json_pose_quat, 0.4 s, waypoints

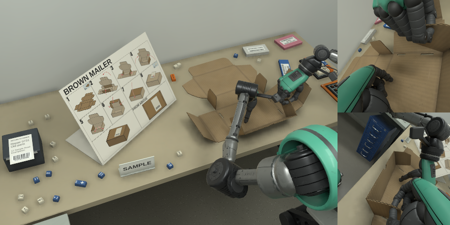R 469 -111 67, 0 2 -100, 5 100 1, 0, tips 18 38 106, 19 51 108, 7 43 67, -9 40 60, -21 40 54. L 535 4 16, 0 0 -100, -71 71 0, 55, tips 13 0 126, 15 -97 126, 6 -44 72, -10 -41 64, -21 -39 58. Base. Camera -315 752 1089, 64 -31 -70, -43 -90 0
{"right": {"position": [0.469, -0.111, 0.067], "rotation": [0.001, -0.027, -1.000, -0.007], "gripper": 0.000, "thumb": [0.018, 0.038, 0.106], "index": [0.019, 0.051, 0.108], "middle": [0.007, 0.043, 0.067], "ring": [-0.009, 0.040, 0.060], "little": [-0.021, 0.040, 0.054]}, "left": {"position": [0.535, 0.004, 0.016], "rotation": [0.002, 0.383, -0.924, -0.002], "gripper": 0.055, "thumb": [0.013, 0.000, 0.126], "index": [0.015, -0.097, 0.126], "middle": [0.006, -0.044, 0.072], "ring": [-0.010, -0.041, 0.064], "little": [-0.021, -0.039, 0.058]}, "base": [0.000, 0.000, 0.000]}

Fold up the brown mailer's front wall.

{"right": {"position": [0.513, -0.112, 0.044], "rotation": [-0.001, -0.028, -1.000, -0.006], "gripper": 0.001, "thumb": [0.022, 0.061, 0.089], "index": [0.025, 0.028, 0.088], "middle": [0.007, 0.043, 0.064], "ring": [-0.009, 0.041, 0.057], "little": [-0.021, 0.040, 0.053]}, "left": {"position": [0.533, 0.008, -0.004], "rotation": [0.001, 0.383, -0.924, 0.006], "gripper": 0.057, "thumb": [0.015, 0.003, 0.125], "index": [0.015, -0.096, 0.126], "ring": [-0.010, -0.041, 0.062], "little": [-0.021, -0.039, 0.057]}}
